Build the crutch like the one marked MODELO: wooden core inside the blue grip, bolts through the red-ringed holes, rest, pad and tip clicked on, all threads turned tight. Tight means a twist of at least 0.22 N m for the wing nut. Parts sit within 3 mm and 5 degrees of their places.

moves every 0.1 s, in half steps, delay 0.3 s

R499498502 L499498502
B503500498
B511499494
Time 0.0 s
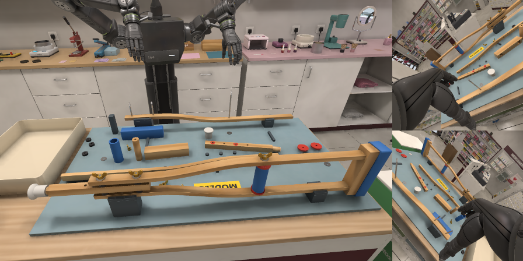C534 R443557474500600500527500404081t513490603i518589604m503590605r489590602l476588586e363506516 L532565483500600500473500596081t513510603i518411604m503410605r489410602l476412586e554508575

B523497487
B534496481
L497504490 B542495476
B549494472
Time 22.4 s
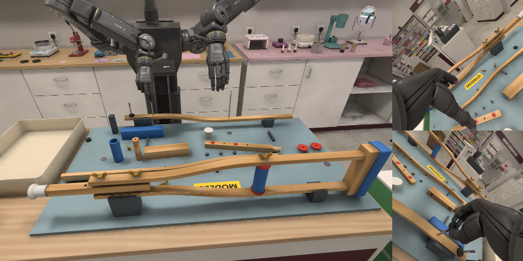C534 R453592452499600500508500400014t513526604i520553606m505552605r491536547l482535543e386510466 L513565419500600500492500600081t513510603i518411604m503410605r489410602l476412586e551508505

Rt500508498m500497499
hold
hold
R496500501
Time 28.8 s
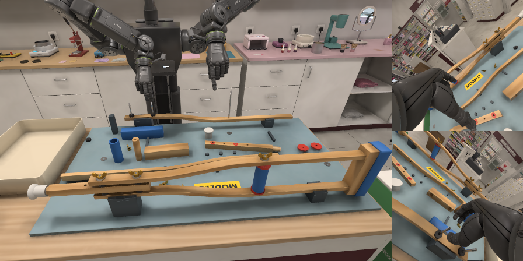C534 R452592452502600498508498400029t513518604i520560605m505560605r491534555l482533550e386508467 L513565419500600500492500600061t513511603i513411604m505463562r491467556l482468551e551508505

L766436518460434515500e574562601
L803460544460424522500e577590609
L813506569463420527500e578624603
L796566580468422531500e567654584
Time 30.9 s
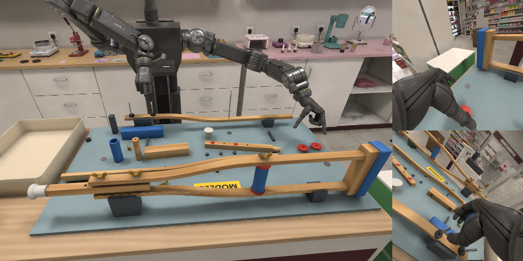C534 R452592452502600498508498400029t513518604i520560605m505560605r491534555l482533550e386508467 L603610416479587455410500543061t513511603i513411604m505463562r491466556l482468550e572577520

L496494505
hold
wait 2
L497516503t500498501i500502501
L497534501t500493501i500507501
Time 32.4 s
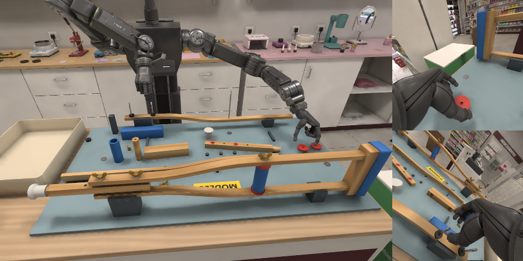C534 R452592452502600498508498400029t513518604i520560605m505560605r491534555l482533550e386508467 L603624416479587455410500543038t513496605i513427605m505463562r491466556l482468550e570582520

Lt499509500m500500501r500500501
hold
Lt500501500
hold
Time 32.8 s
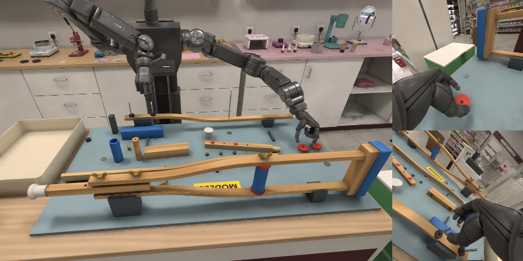C534 R452592452502600498508498400029t513518604i520560605m505560605r491534555l482533550e386508467 L603625417479587455410500543028t513489605i513434605m505463562r492466555l482467550e570583520

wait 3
L497508503
L496518505
L495524507
L496522505
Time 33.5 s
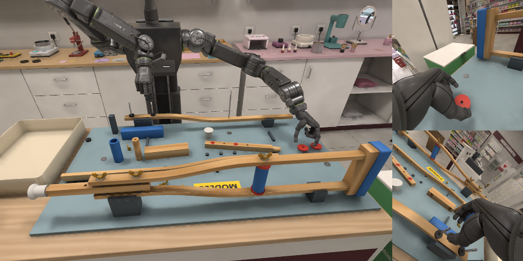C534 R452592452502600498508498400029t513518604i520560605m505560605r491534555l482533550e386508467 L603625416479587455410500543035t513493605i512429605m505463562r492466556l482467550e570583520

L497520503
L497516503
L497510503
hold
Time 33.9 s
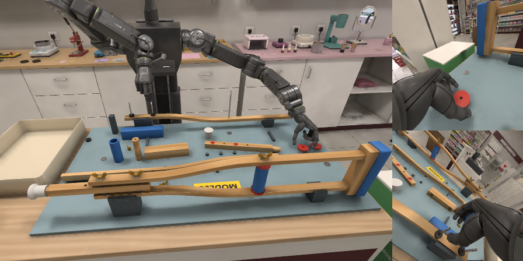C534 R452592452502600498508498400029t513518604i520560605m505560605r491534555l482533550e386508467 L602629417478587455410500543035t513493605i512429605m505463562r492466556l482467550e569584520

hold
Lt500498500i500503500
Lt500492500i500509500
Lt500496500i500505500
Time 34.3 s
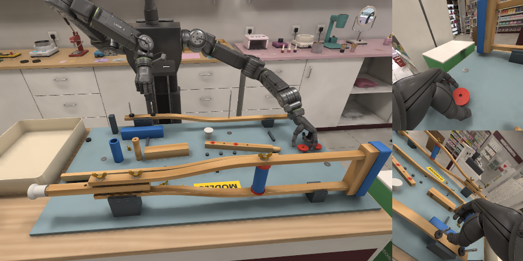C534 R452592452502600498508498400029t513518604i520560605m505560605r491534555l482533550e386508467 L602631417479587455410500543035t513493605i512429605m505463562r492466556l482467550e569585520

Lt500495500i501505500m500500499r500500499l500500499
Lt500499500i500502500m500500501
Lt500497500i500505500m500500501
L499498502t500496500
Lt500495500r500500501l500500501
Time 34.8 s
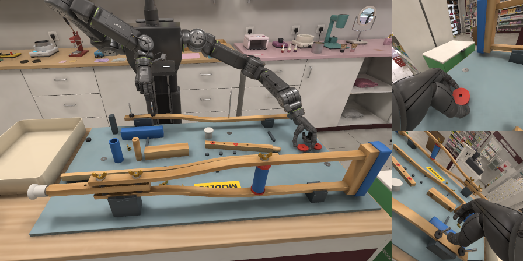C534 R452592452502600498508498400029t513518604i520560605m505560605r491534555l482533550e386508467 L602631417479587455410500543026t513488605i513435605m505463562r492466556l482467550e569585520

Lt500497500i500503500m500500499
Lt500492498i501509498m500500498r500499499l500500499
Lt501486497i502515497m500500497r500500497l501500498
Lt501485497m500500497
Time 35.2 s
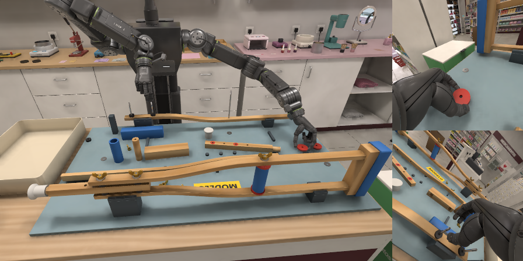C534 R452592452502600498508498400029t513518604i520560605m505560605r491534555l482533550e386508467 L602631417479587455410500543022t513486605i513438605m505463563r492467555l482467550e569585520

Lt501484497i502515496m500500497r500500498l501499498
Lm500500497r500500498l501500498
Lr500500498
Lm500500497r500500498l500500498
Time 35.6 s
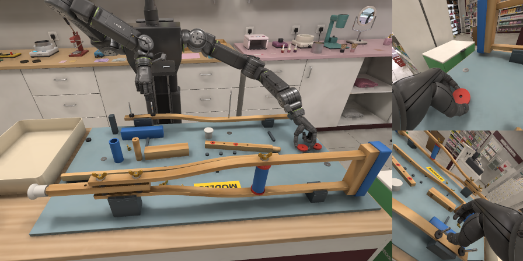C534 R452592452502600498508498400029t513518604i520560605m505560605r491534555l482533550e386508467 L602631417479587455410500543020t513484604i513440605m505463560r492466553l482467548e569585519

hold
Lm500500498r500500498l500500498
Lm500500498r500500498l500500498
L497486503500502500500
L495466502
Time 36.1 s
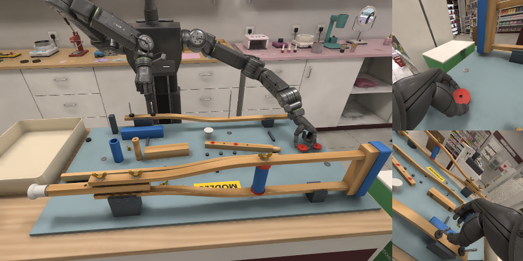C534 R452592452502600498508498400029t513518604i520560605m505560605r491534555l482533550e386508467 L602631417479587455410500543020t513485605i513440605m505463555r492466550l482467545e569585519

L489444507500504500500t502484497m500499499r500499499l500499499
L477426515500508500500
L464410523500516500500
L452394532500522500500
L445384535500526500500r499499499l500499500
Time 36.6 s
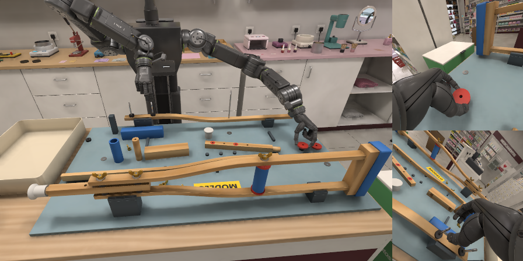C534 R452592452502600498508498400029t513518604i520560605m505560605r491534555l482533550e386508467 L602627417478587455410500544020t513485605i513440605m505463554r492466549l482467544e570583520

L439378538500528500500
L436380541500528500500
L434382542499530502500e506362549
L423396547499534502500
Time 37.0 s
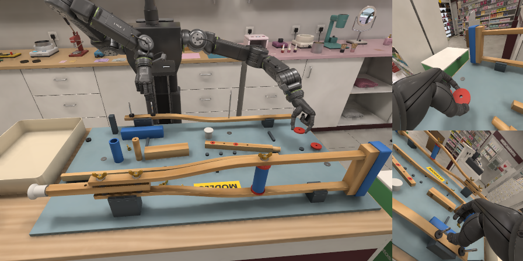C534 R452592452502600498508498400029t513518604i520560605m505560605r491534555l482533550e386508467 L595610421474587458415500553021t513485605i513440605m505462553r492465548l482466543e574572528

L412416555499540502500
L403446562502546501500
L397472567502548501500
L394488568501548503500
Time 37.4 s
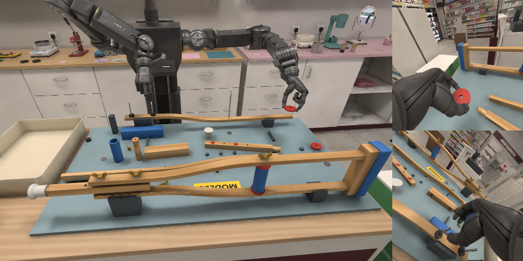C534 R452592452502600498508498400029t513518604i520560605m505560605r491534555l482533550e386508467 L584591428467587462425501567021t513485605i513440605m505462553r491465547l482465543e576549536

L395496566499548502500
L393498565499550502500
L391498565499550502500
L394498564501550503500
